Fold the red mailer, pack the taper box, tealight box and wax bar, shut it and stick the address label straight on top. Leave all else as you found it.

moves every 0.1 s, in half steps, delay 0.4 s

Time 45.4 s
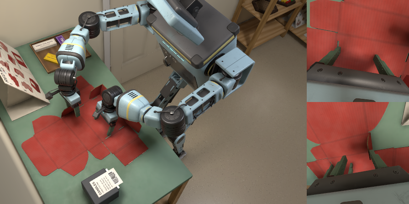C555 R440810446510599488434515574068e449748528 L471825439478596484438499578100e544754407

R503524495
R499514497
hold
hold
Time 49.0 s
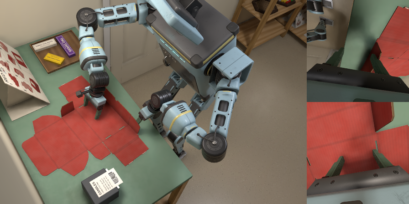C555 R456827459480596482433499575086e446751540 L519817446471595509427483434080e585760383

L442498526
L451498531500500500466
L460498531
L469498531500500500473
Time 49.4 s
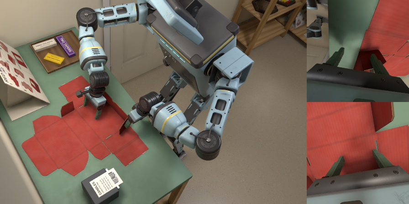C555 R456827459480596483433499575086e446751540 L506818444472595509426484434080e579759385

L479496532
L489494530502500501472
L494496517
hold
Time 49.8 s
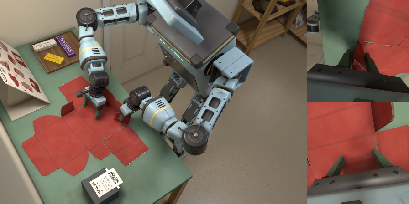C555 R456827459480596483433499575086e446751540 L497817450472596509427484434035e567760390

L499498506
hold
hold
L496494503503502499527
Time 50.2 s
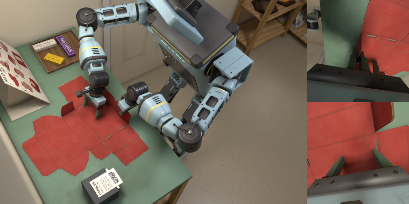C555 R456827459480596483433499574086e446751540 L495816454471595508427484433010e562760393

L493490501
L490486497
L488476496
L489444495e499462493
L496424489498504499540
L495436470494520495533
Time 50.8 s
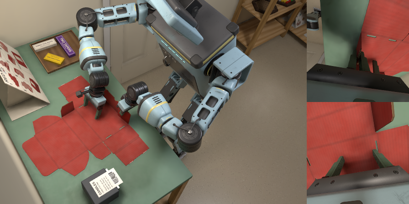C555 R456827459480596483433499574086e446751540 L495816454472596508427485433009e562760393

L494468450491540487500
L495492435488550483500
L494502428487554482500
L492504427487554482500
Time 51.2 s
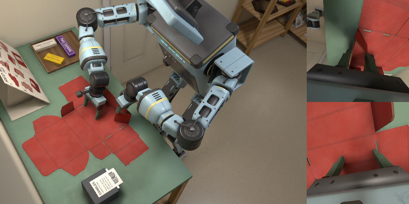C555 R456827459480596482433499574086e446751540 L493803453472596509425484436058e561751392

L491506426487554482500
L487512428488556485500
L481520432490556488500
L474528437496556496500
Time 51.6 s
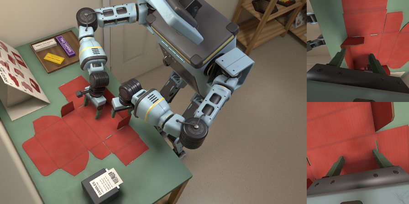C555 R456827459480596482433499574086e446751540 L493801441485599507407489465070e562748391

L466536443499558502500
L460544446502560505500
L456548449502560505500
L456548449502560505500
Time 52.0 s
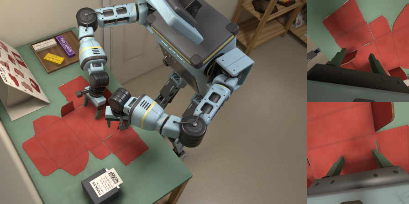C555 R456827459480596482433499574086e446751540 L490803425498600501400498507070e560747392

L460548455502556505500
L469550469503540504500
L478550486501522503500
L487542495499510502500
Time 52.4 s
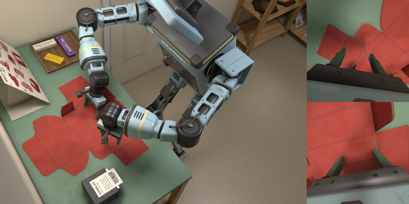C555 R456827459480596483433499574086e446751540 L482812413497600503413496549070e558752394

L494530499
L498518499
hold
hold
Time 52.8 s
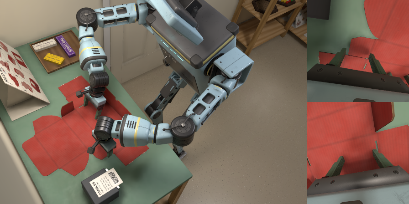C555 R456827459480596483433499574086e446751540 L476822407496600506432493573070e554758398

L493504505
L487504512502498501500
L487504512502498501500
hold
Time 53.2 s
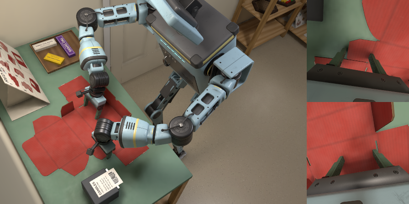C555 R456827459480596482433499574086e446751540 L475826407495600505433493574070e553759399

L495498506
L495494506
L495488506
L492482507
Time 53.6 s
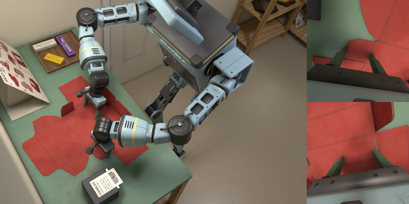C555 R456827459480596482433499574086e446751540 L474826408496600504433494574070e552759400

L490480511
L487478512
L486476515
L485474517
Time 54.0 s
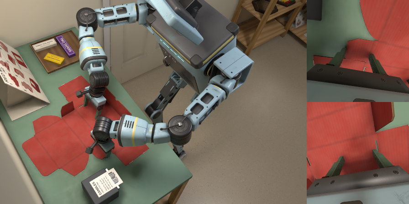C555 R456827459480596483433499574086e446751540 L474825408496600504433494574070e552759400

L480474521
L476474526
L470474532
L465480538
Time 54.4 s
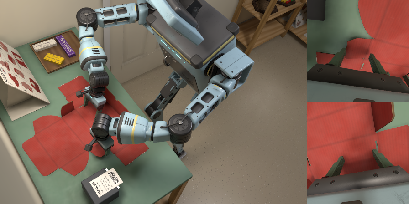C555 R456827459480596483433499574086e446751540 L473820408496600504432494574071e551756400

L456494547
L448508554506502505500
L447520556516502513500
L452534550525500522500
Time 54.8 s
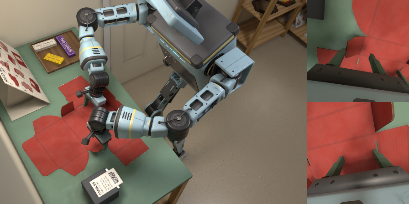C555 R456827459480596482433499574086e446751540 L469812413496600503432495574071e546752404

L463550537525500522500
L475560523522500518500
L476540521517500515500
L481532515509500509500
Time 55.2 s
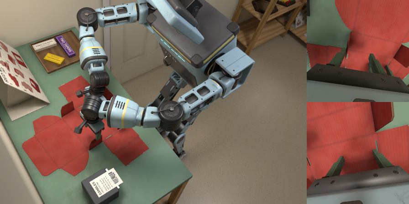C555 R456827459479596482433500574086e446751539 L460808424491599509433488574069e540752411

R497526501 L488530510504500504500
L494524504
L496516500
hold
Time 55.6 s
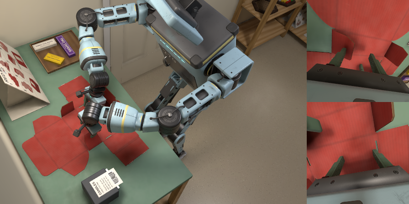C555 R456827459480596482433499574086e446751540 L455817429481596521435472571070e541759411

hold
L501462494500500500464
L507420486497500496500
L515412474494502490500
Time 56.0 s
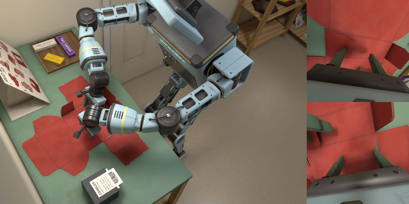C555 R456827459480596482433499574086e446751540 L454821431479595522436469570070e541762412

L523438464490502484500
L530472446488500476500
L536502433486502470500
L533516438486502470500
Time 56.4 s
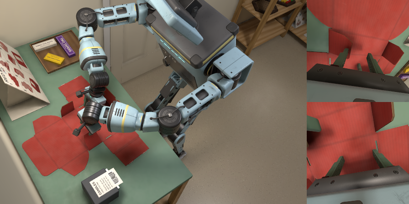C555 R456827459480596482433499574086e446751540 L454812429480596521436471571050e542757410

L527522451489500477500
L514530471493500487500
L504540488
L499544497
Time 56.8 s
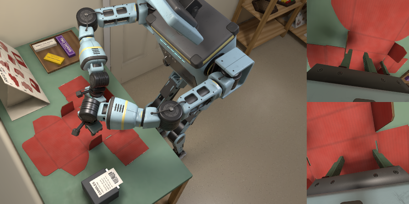C555 R456827459480596482433499574086e446751540 L461804419496599512433488574034e540750411

L498540499500500500466
L496524498
L496510498
hold
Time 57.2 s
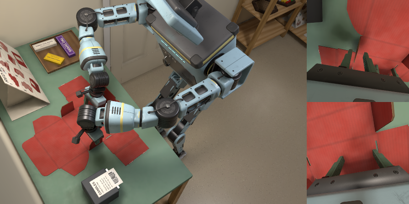C555 R456827459480596482433499574086e446751540 L466812412507599507433500574034e538753414

hold
hold
L499502497
L504498502
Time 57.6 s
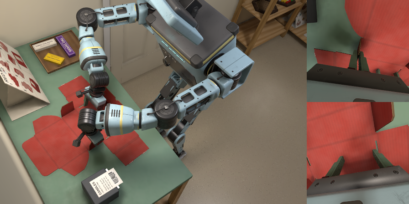C555 R456827459480596482433499574086e446751540 L465816412507600507433500574003e537754415

L508492506498500499500
L512488511493500505500
L515484514487500513500e539478450
L518484518483502520500
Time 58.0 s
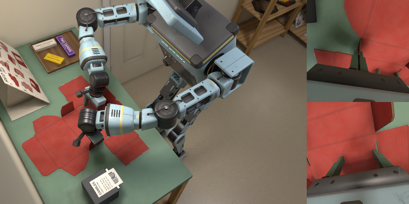C555 R456827459480596482433499574086e446751540 L465815412507600507433499574002e538754415

L520484522479502523500
R495528502 L523488525476502526500
L524494528475504528500
L528502530482506522500
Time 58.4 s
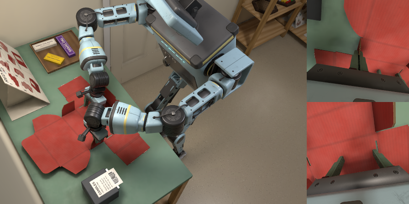C555 R457827459481596482432500573086e446751540 L468814414497600496432501573002e544752406

L528512532494506508500
L529520535502504496500
L530530538
L531538536
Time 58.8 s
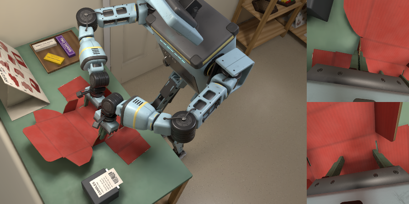C555 R457827459481596482431500573087e446751540 L472812417474593475431500573002e553748397

L528546532
L522550527
L513544518
hold
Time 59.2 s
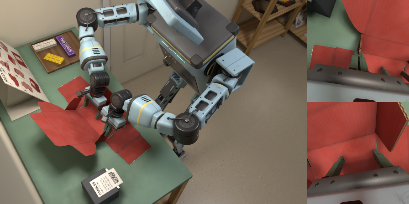C555 R457827459480596482431500573087e446751540 L477812422469591471431499572003e556747395

hold
hold
hold
L504534509500504500500
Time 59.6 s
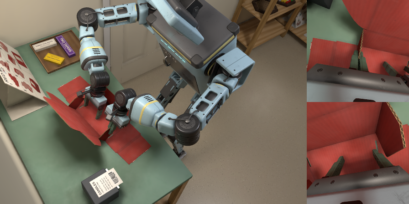C555 R457827459480596482431500573087e446751540 L481814425470591472431500573003e557749395

L510536512492502507500
L513536513491502509500
L513534513493502505500
L510528512497502501500
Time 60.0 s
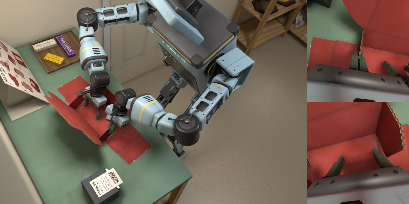C555 R457827459480596482431500573087e446751540 L481815426470591472431500573002e557749395

hold
hold
hold
R495482502504504500460 L506524505502500496500
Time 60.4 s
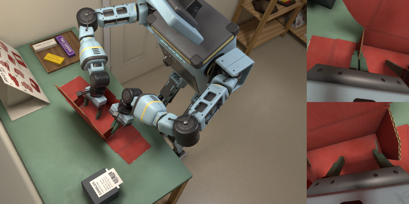C555 R457827459480596482431500573087e446751540 L484817428460584462431500572002e556751395

R497436501504500500460 L510528507500500500500
R500400496499498502460 L508526506
R504400502499498502467
R501430521496498504500
